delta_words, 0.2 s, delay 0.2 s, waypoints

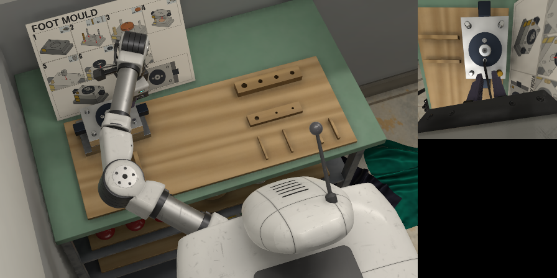R -210 1549 970, -16 98 -8, -53 -1 85, 20. Base. Camera 1684, 0 88 48, 100 -1 0

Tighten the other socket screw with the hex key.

R down 2 tipaway 0 close 20 B500500500
